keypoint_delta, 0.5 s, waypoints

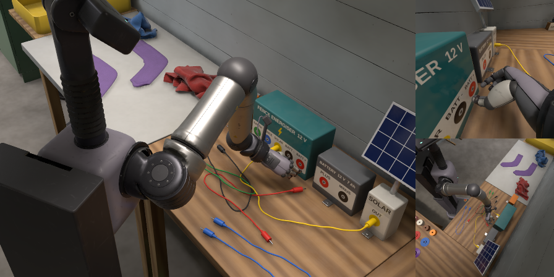R 258 922 1007, 64 62 46, 53 8 -85, 14, tips 13 20 104, 13 57 105, 5 37 63, -8 34 55. Base. Camera 974, 0 63 78, 100 0 0

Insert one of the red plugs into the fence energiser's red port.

R481513483509482506509476517t499503500i500500500m500500499r500500500 B500500500
